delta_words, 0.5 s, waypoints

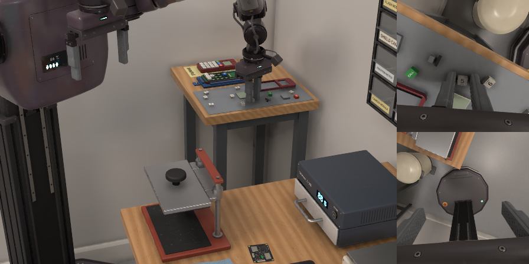R -207 523 1267, 0 100 0, -71 0 -71, 110. L 159 862 1829, 0 100 0, -77 0 -64, 20. Base. Camera 880, 0 47 88, 100 1 0

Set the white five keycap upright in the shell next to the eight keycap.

R right 0 tipaway 0 L right 0 tipaway 0 close 12 B500500500
